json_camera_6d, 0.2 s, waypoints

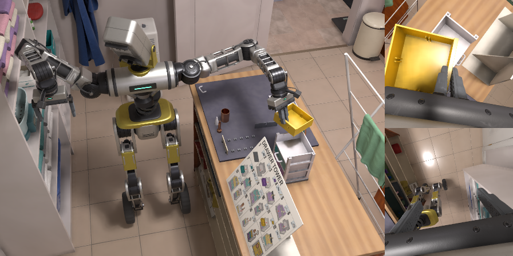R -503 -47 1547, 1 69 73, -98 15 -13, 110. L 395 -33 1782, 25 87 43, -80 43 -41, 8. Base. Camera 1547, -1 -69 -73
{"right": {"position": [-0.503, -0.047, 1.547], "rotation": [0.200, 0.712, -0.673, -0.980, 0.150, -0.132], "gripper": 0.110}, "left": {"position": [0.395, -0.033, 1.782], "rotation": [0.544, 0.241, -0.804, -0.801, 0.434, -0.412], "gripper": 0.008}, "base": [0.000, 0.000, 0.000]}

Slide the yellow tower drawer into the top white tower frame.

{"right": {"position": [-0.503, -0.047, 1.547], "rotation": [0.200, 0.712, -0.673, -0.980, 0.150, -0.132], "gripper": 0.110}, "left": {"position": [0.373, 0.027, 1.749], "rotation": [0.201, 0.359, -0.911, -0.975, 0.165, -0.150], "gripper": 0.000}, "base": [0.000, 0.000, 0.000]}
